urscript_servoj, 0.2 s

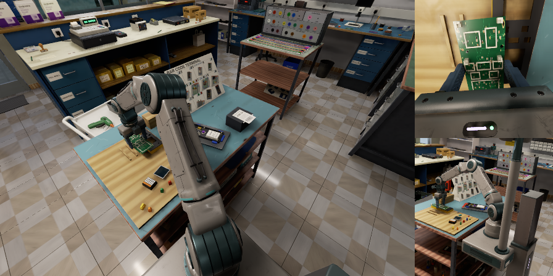R joints 23 49 25 80 -22 56 0, 659 -82 75, 0 0 -100, 12 -99 0, 71. Torso joints 550. Base. Camera -18 94 704, 51 -49 -70, -69 -72 0
servoj([0.3999, 0.8482, 0.4315, 1.4019, -0.3913, 0.9753, 0.0070])
rq_move(90)
set_torso([0.550])
set_base([0.000, 0.000, 0.0000])

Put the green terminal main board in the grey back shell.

servoj([0.5150, 0.8093, 0.4500, 1.4732, -0.4011, 0.9495, -0.1112])
rq_move(113)
